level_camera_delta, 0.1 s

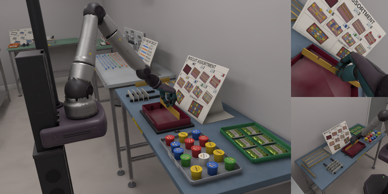R 85 533 1342, 7 100 0, 96 -7 27, 0, tips 15 40 124, 24 52 126, 5 53 125, -10 43 56, -22 42 51. Base. Camera 1460, -3 34 94, 100 7 0

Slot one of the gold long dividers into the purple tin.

R501518500501500499501t501517493i497491497m500492496r500500500l500500500
